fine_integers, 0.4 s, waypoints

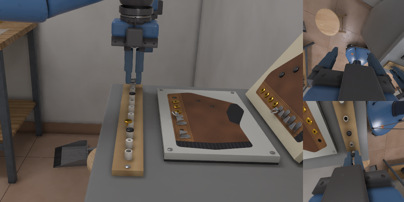R 501 4 21, 0 0 -100, -97 22 0, 11. L 566 203 49, 0 0 -100, 0 -100 0, 94. Base. Camera 350 -703 266, 25 89 -38, 97 -24 5
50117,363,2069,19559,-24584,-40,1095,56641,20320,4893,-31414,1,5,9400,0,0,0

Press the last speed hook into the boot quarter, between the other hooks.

50275,-719,4093,21766,-22664,-42,0,56631,20319,4899,-31415,1,-2,9400,-4,6,2
